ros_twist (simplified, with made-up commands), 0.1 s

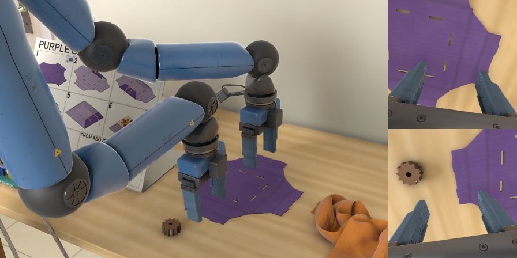R 412 -2 51, 4 2 -100, 81 58 4, 75. L 583 121 52, -3 -2 -100, 82 58 -3, 75. Base. Camera 131 -884 710, 25 84 -47, 94 -32 -7

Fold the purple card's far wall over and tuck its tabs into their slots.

right_twist: {linear: {x: 0.000, y: 0.000, z: 0.000}, angular: {x: 0.00, y: 0.00, z: 0.00}}
right_gripper: {position: 0.075}
left_twist: {linear: {x: 0.000, y: 0.000, z: 0.000}, angular: {x: 0.00, y: 0.00, z: 0.00}}
left_gripper: {position: 0.075}
cmd_vel: {linear: {x: 0.000, y: 0.000}, angular: {z: 0.00}}
